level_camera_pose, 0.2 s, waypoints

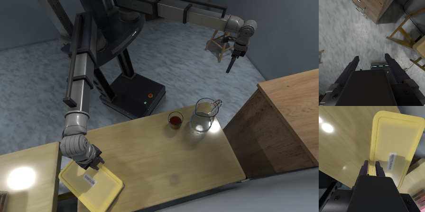R -310 678 103, -7 99 -9, -56 -12 -82, 22. L 393 679 664, 0 100 0, -52 0 -85, 80. Camera 795, -5 86 50, 100 6 0
R423670276493599491444488418022 L598670416500600500448500415080

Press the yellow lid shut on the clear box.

R419670270493599491444488418022
